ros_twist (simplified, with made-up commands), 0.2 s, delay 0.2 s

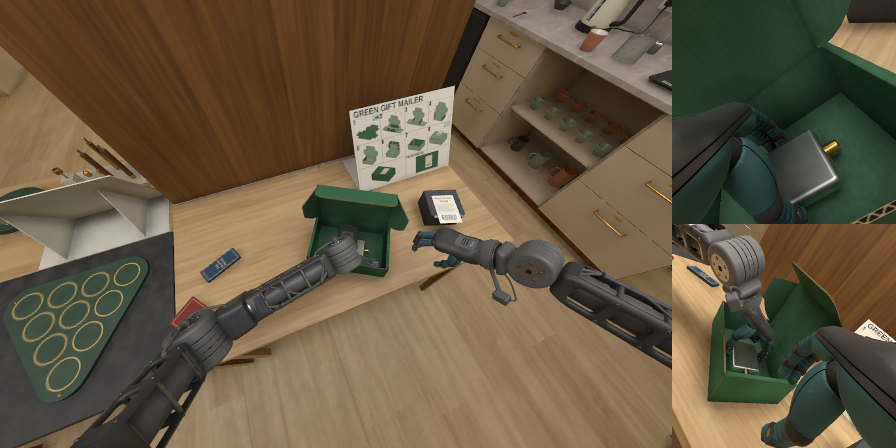R 455 -246 942, 15 20 -97, 62 75 25, 55, tips 15 12 125, 24 82 125, 7 82 126, -10 40 66. L 538 -48 803, 2 0 -100, -99 15 -2, 70, tips 14 -7 124, 24 -91 126, 6 -91 125, -10 -43 56. Base. Head 0 60. Camera 226 0 1504, 50 0 -87, 0 -100 0

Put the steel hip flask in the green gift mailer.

right_twist: {linear: {x: 0.000, y: 0.000, z: 0.000}, angular: {x: 0.00, y: 0.00, z: 0.00}}
right_gripper: {position: 0.054}
right_thumb: {thumb_x: 0.000, thumb_y: 0.000, thumb_z: 0.000}
right_index: {index_x: 0.000, index_y: 0.000, index_z: 0.000}
right_middle: {middle_x: 0.000, middle_y: 0.000, middle_z: 0.000}
right_ring: {ring_x: 0.000, ring_y: 0.000, ring_z: 0.000}
left_twist: {linear: {x: 0.002, y: -0.002, z: 0.009}, angular: {x: 0.00, y: 0.00, z: 0.00}}
left_gripper: {position: 0.072}
left_thumb: {thumb_x: -0.004, thumb_y: 0.126, thumb_z: 0.010}
left_index: {index_x: 0.008, index_y: -0.067, index_z: 0.001}
left_middle: {middle_x: 0.001, middle_y: -0.057, middle_z: 0.005}
left_ring: {ring_x: 0.000, ring_y: 0.000, ring_z: 0.000}
cmd_vel: {linear: {x: 0.000, y: 0.000}, angular: {z: 0.00}}
head: {pan: 0.00, tilt: 0.00}
